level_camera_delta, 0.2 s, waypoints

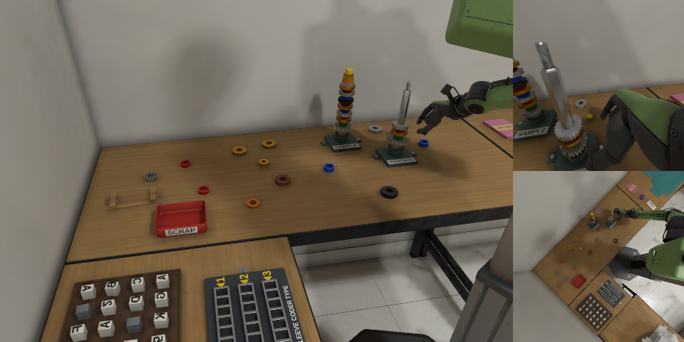R 491 598 1108, -54 83 14, 28 2 96, 33, tips 17 13 113, 16 79 113, 6 43 69, -10 41 62. Base. Camera 704, -1 56 83, 100 2 0

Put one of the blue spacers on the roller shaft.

R540527520501500500497t499502494i500498494m500501505r500500504 B500500500
